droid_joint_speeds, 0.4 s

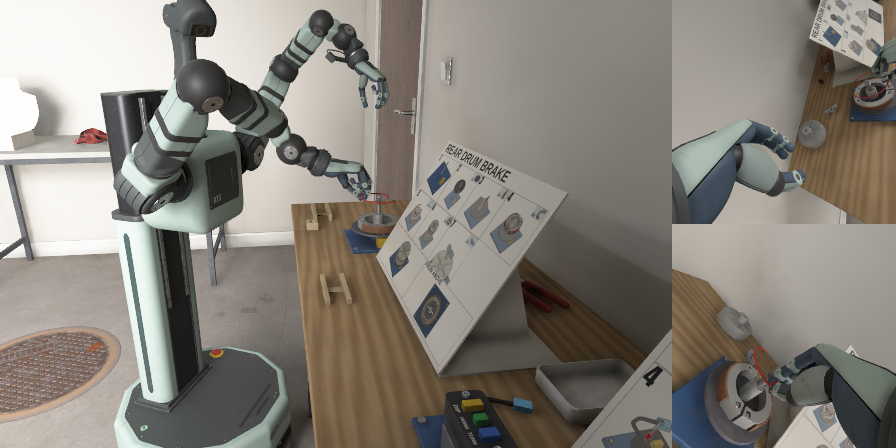R joints 138 16 67 123 51 29 -7, 486 35 120, 40 16 -90, 82 38 43, 0, tips 13 35 104, 20 42 105, 6 44 105, -9 35 50. L joints 170 41 51 85 82 -37 -63, 440 299 311, -1 1 -100, -99 17 1, 25, tips 12 -20 104, 19 -58 106, 5 -58 105, -8 -34 55. Torso joints 540. Base. Camera 764 -993 421, -30 89 -33, 95 32 0

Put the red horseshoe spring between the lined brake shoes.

[0.00, -0.03, 0.00, -0.04, 0.03, -0.06, 0.04, 1.00, 0.000, 0.000, 0.000, 0.000, 0.000, 0.000, 0.000, 0.000, 0.000, 0.000, 0.000, 0.000, 0.00, 0.00, 0.00, 0.00, 0.00, 0.00, 0.00, 0.68, 0.000, 0.000, 0.000, 0.000, 0.000, 0.000, 0.000, 0.000, 0.000, 0.000, 0.000, 0.000, 0.000, 0.000, 0.000, 0.000]
